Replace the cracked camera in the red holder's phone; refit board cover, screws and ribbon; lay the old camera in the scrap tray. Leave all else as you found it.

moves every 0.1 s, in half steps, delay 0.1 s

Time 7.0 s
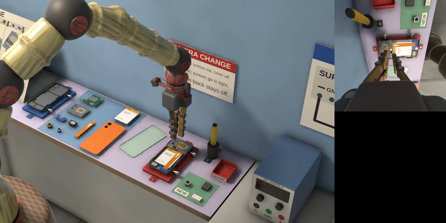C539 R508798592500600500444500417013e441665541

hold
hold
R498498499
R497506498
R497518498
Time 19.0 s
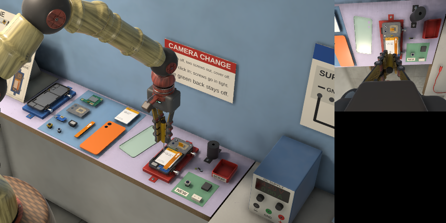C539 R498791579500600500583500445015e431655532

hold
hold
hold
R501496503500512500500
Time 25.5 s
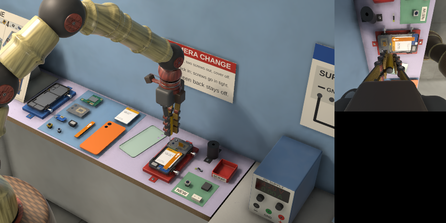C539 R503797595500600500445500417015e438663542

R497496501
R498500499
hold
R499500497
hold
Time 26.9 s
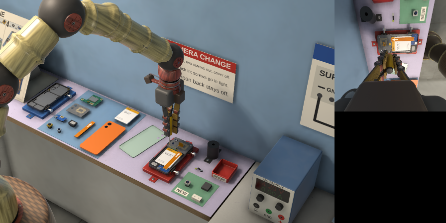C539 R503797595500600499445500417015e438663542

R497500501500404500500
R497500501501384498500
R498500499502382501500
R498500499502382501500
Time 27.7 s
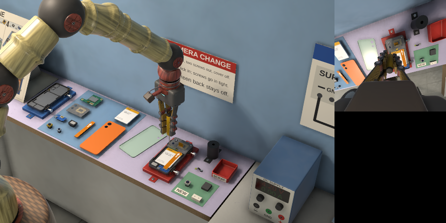C539 R503797595501600500581499441015e437663542

R498500499500382500500
R497500498501382498500
R497500498501382498500
R498500499500382500500
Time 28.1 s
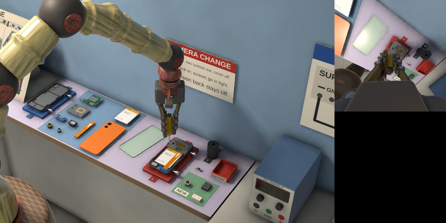C539 R503797595501600500594499533015e437663542

R498500499500382500500
R499500497500382500500
R498500496501382498500
R498500499501382498500
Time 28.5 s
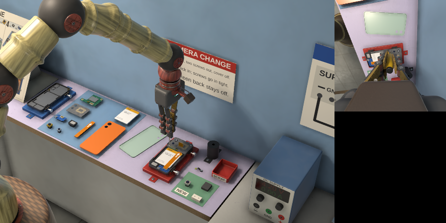C539 R503797595500600500546500589015e437663541

R498500499499386497500
R498500499498414499500
R499500497500446500500
R499496497500474500500
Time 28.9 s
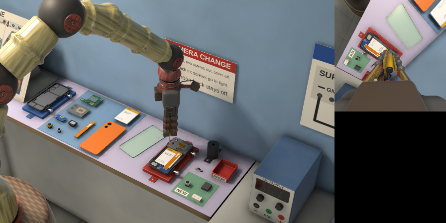C539 R503797595500600500477500597015e437663542

R499492497501500498500
R497490498501548498500
R497492498500592500500
R497496498500614500500
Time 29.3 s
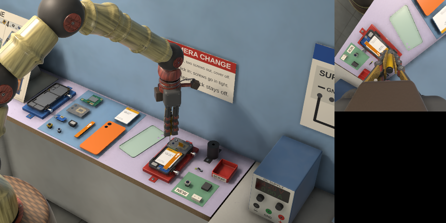C539 R503796595501600501493499600015e437663541

R498498499500620500500
R498496499500620500500
R498496499500620500500
R498496499502620501500
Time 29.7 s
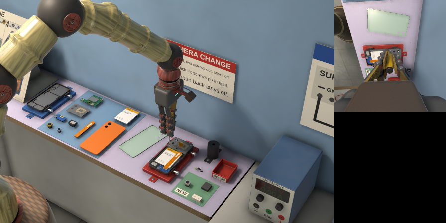C539 R503796595501600500579499561015e437663541

R498496499502620501500
R498496499500620500500
R498498499500620500500
R498498499500620500500
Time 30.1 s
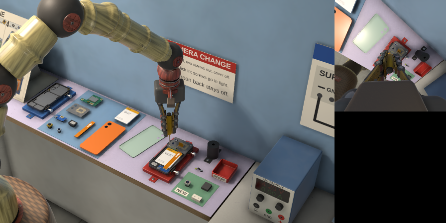C539 R503796595501600500597499477015e437663541

R498496499502620501500
R498496499502620501500
R499496497500620500500
R498496499500620500500
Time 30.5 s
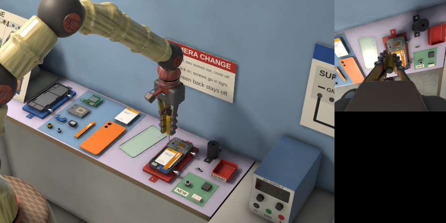C539 R503796595501600500544500410015e437663541

R498496499500620500500
R498496499502620501500
R499498497502620501500
R499496497500620500500
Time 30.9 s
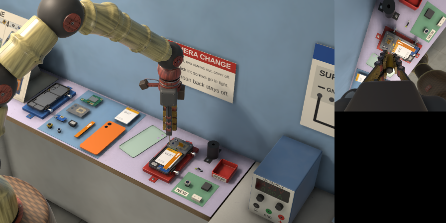C539 R503796595500600500459500409015e437663541

R498496499500620500500
R498496499500620500500
R498498499500612500500
R498502499500572500500
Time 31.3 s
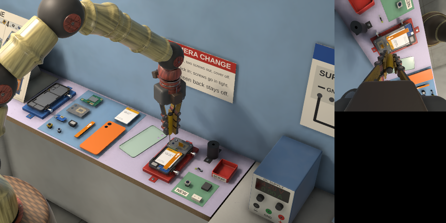C539 R503796595500600500407500463015e437663541

R498504499
R498504499
hold
hold
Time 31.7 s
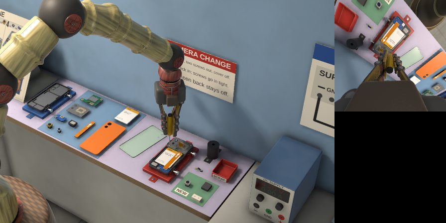C539 R503797595500600500401500483015e437664542

R498500499500452500500
R498500499500404500500
R498500499501384498500
R498500499501382498500
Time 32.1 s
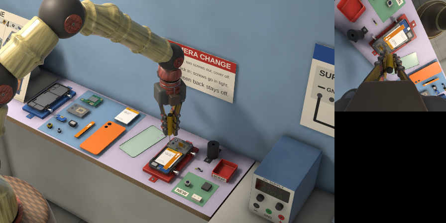C539 R503797595500600500418500443015e437664542

R498500499500382500500
R498500499500382500500
R498500499500382500500
R498500499500380500500
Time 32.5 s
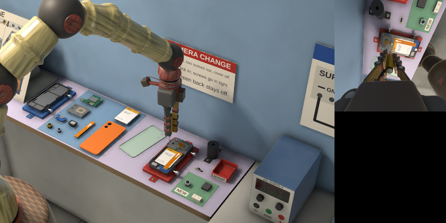C539 R503797595501600499489499401015e437664542

R498500499500380500500
R498500499500382500500
R499500497502382501500
R499500497502382501500
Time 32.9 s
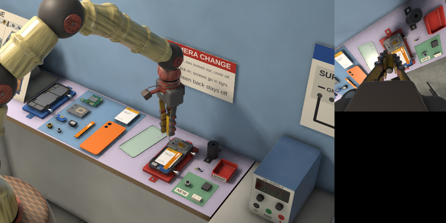C539 R503797595501600499568499426015e437664542

R497500498501382498500
R497500498499380497500
R498500499498380499500
R498500499500382500500
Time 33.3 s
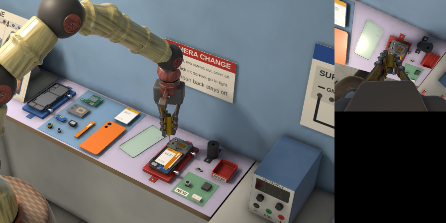C539 R503797595501600500599499514015e437664542

R499500497500382500500
R499500497500382500500
R499500497500380500500
R499500497501380498500
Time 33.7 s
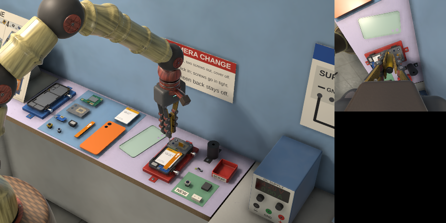C539 R503797595500600500555500584015e437664541

R498500496501382498500
R498500499499386497500
R498500499498412499500
R499500497500444500500
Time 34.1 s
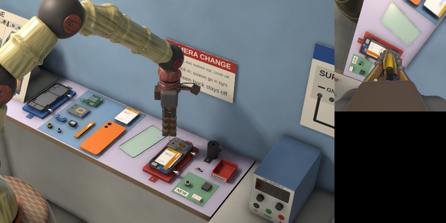C539 R503797595501600500486500599015e437664542

R499496497501474498500
R499492497501498498500
R498492499500546500500
R498492499500592500500
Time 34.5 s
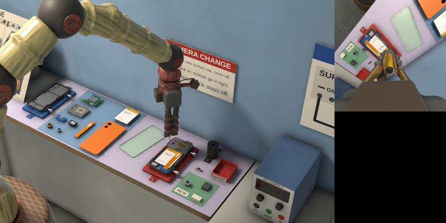C539 R503796595501600501476500597015e437663541

R498496499500616500500
R497496498500620500500
R497496498500620500500
R498496499500620500500
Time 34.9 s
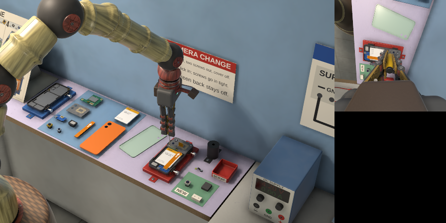C539 R503796595501600500555499583015e436663541

R498496499500620500500
R498498499500620500500
R498496499502620501500
R498496499502620501500
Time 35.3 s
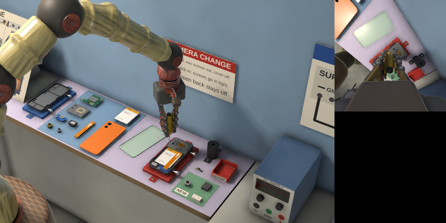C539 R503796595501600500600499499015e436663541

R499496497500620500500
R498498499500620500500
R498498499500620500500
R498496499500620500500
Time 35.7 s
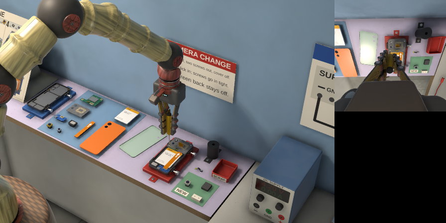C539 R503796595501600500571499430015e436663541

R498496499502620501500
R498496499502620501500
R499496497500620500500
R499496497500620500500
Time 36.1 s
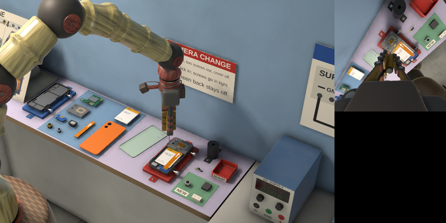C539 R503796595500600500491500400015e437664541

R498496499500620500500
R498496499500620500500
R498496499500620500500
R498498499500612500500
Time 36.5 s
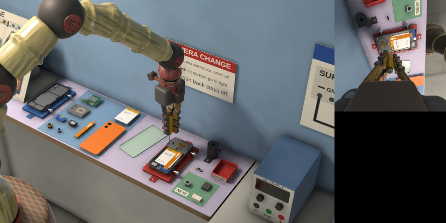C539 R503796595500600500412500453015e437664541

R498502499500570500500
R497506498500526500500
hold
hold
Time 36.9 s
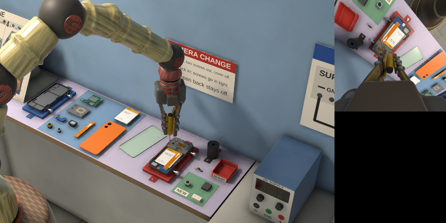C539 R503797595500600500401500483015e437664541

R498498496500500500500
R498494496
R498498496
R498500496
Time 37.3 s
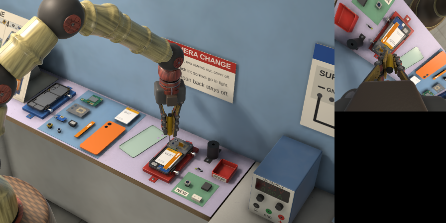C539 R503797595500600500401500483015e437664541

hold
hold
R499498497
R498494496
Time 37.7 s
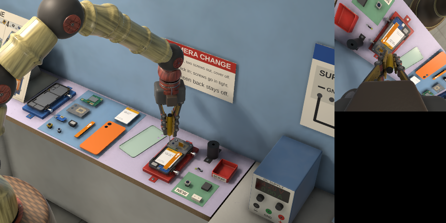C539 R503797594500600500401500483015e437664541

R498496496
R499500497
hold
hold
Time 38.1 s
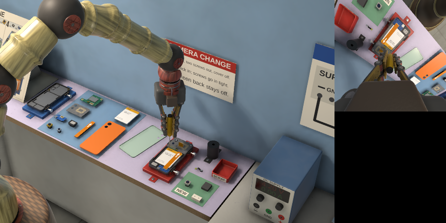C539 R503797594500600500401500483015e437664541

hold
R497494501
R497490501
R498494499
R498500499
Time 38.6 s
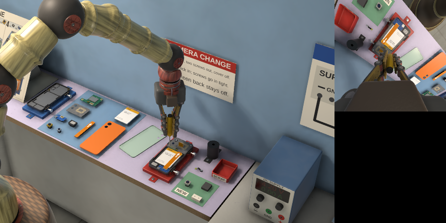C539 R503796594500600500401500483015e437664541

hold
R498500499
hold
hold
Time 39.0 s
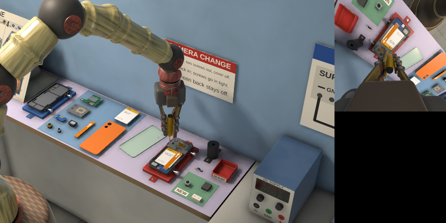C539 R503797594500600500401500483015e437664541

R498492499
R498490499
R498494499
R498502496
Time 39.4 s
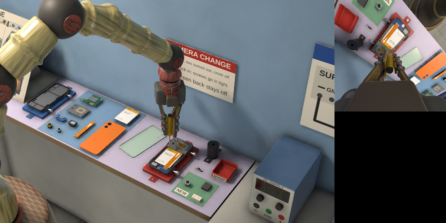C539 R503797594500600500401500483015e437664541

hold
hold
hold
R499492502
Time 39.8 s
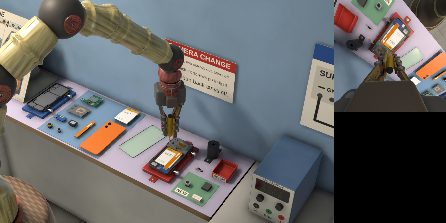C539 R503797594500600500401500483015e437664541

R499490502
R500494500
R498502499
hold
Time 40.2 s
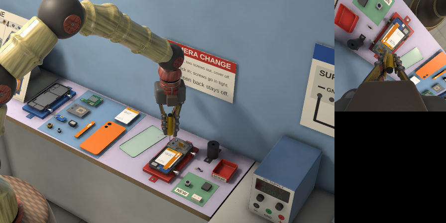C539 R503797594500600500401500483015e437664541

hold
hold
R498502499500454500500
R498502499500406500500
R498502499500384500500
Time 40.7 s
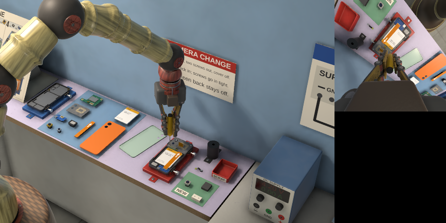C539 R503797594500600500408500462015e437664541

R498502499500382500500
R498502499502382501500
R498502499502382501500
R498502499500382500500
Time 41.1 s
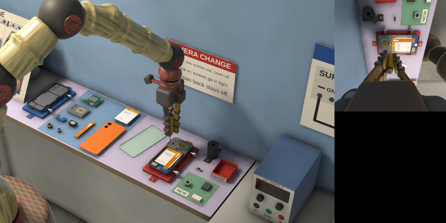C539 R503797595500600500478500402015e437664541

R497502501500382500500
R497502501500382500500
R496498499500384500500
R496496499500384500500
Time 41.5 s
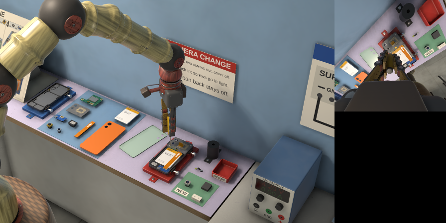C539 R504797595501600500560500420015e437664542

R496496499500382500500
R496496499500382500500
R496496499500384500500
R496496499498384499500
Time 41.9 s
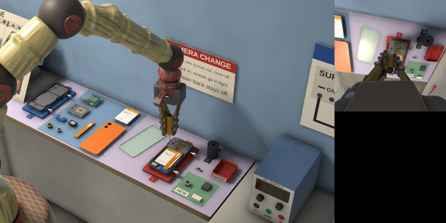C539 R503797596501600501598499483015e437664541

R495496497498384499500
R495496497498384499500
R496496495500384500500
R498496496497384501500
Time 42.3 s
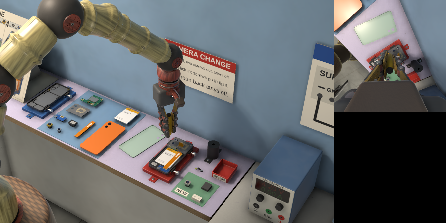C539 R502797596501600501578499563015e436664541

R498496496498384499500
R499498497500382500500
R499498497501388498500
R499496497501416498500
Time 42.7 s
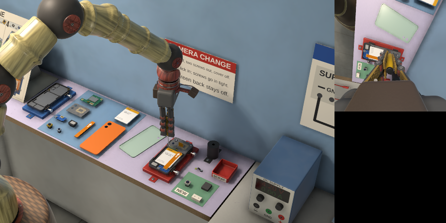C539 R502797595500600500504500600015e437664541

R499496497501448498500
R499492497500474500500
R499488497500500500500
R498488499499548497500
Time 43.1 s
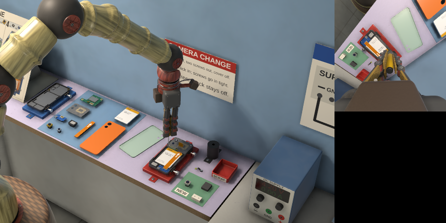C539 R502797595500600500470500595015e436663541

R497494501500594500500
R499496502500614500500
R501498503500618500500
R499498502500620500500
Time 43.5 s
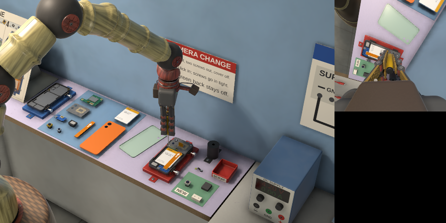C539 R502796595501600500546499589015e436663541

R498498499500620500500
R501496498500620500500
R501496498500620500500
R501496498500620500500
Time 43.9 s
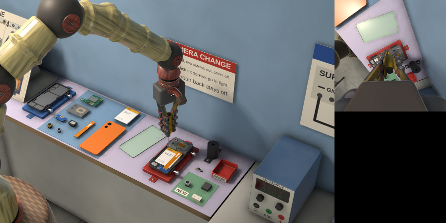C539 R503796595501600500595499532015e436664541

R501496498500620500500
R501496498502620501500
R499496497502620501500
R501496496500620500500
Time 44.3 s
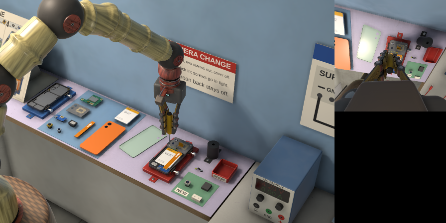C539 R503796595500600500578500438015e437664541

R501496496500620500500
R498496496500620500500
R498496496500620500500
R498496496500620500500
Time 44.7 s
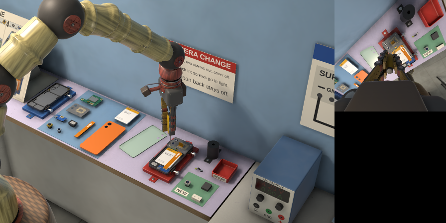C539 R503796595500600500502500400015e437664541

R498498496500620500500
R497498498500620500500
R497496498500620500500
R495496497500620500500
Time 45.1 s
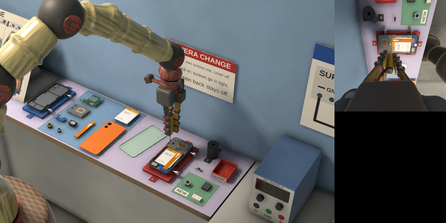C539 R503796595500600500432500427015e437664541

R495498497500612500500
R497502498500570500500
R498504499501526498500
Re515498514
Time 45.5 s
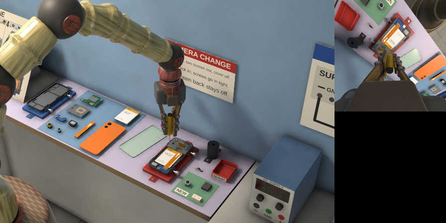C539 R503797594500600500402500482015e437664541

R498500499
hold
R498496499
hold
R498492499
